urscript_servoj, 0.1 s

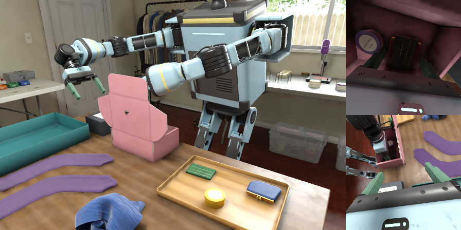R joints 92 40 -73 55 122 -85 -85, 591 -255 1014, -7 71 -70, 99 11 1, 110. L joints 96 -6 -108 63 89 -69 78, 480 -77 843, 0 -1 -100, 12 -99 1, 92. Torso joints 480. Base. Camera 1064 647 1277, -69 -64 -35, -68 74 -1
servoj([1.6142, 0.7026, -1.2810, 0.9614, 2.1379, -1.4825, -1.4903]) # right
rq_move(0) # right
servoj([1.6776, -0.1062, -1.8878, 1.0949, 1.5507, -1.2129, 1.3535]) # left
rq_move(42) # left
set_torso([0.480])
set_base([0.000, 0.000, 0.0000])

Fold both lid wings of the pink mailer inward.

servoj([1.7345, -0.0741, -1.8479, 1.1674, 1.5685, -1.2638, 1.3705]) # left
set_base([0.000, 0.000, -0.0001])
